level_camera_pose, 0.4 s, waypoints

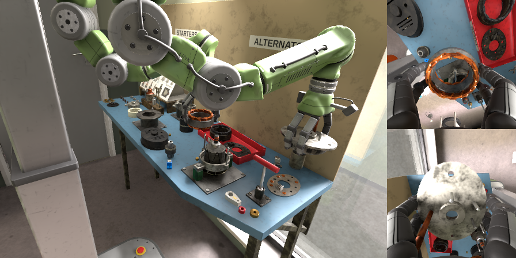R 330 291 548, 0 100 0, -82 0 -58, 97, tips 18 -57 147, 18 56 147, -18 56 147, -18 -55 147. L 37 316 765, 0 100 1, 99 0 12, 91, tips 19 55 147, 18 -53 147, -18 -52 147, -18 54 147. Base. Camera 500, 2 43 90, 100 -4 0
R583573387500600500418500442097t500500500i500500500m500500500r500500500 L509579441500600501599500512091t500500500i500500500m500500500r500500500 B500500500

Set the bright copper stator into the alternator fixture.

R583572387500600500418500442082t499536498i501441488m501440487r501557489 L521579420500600501597500525077t499461495i500558485m500557485r500441485
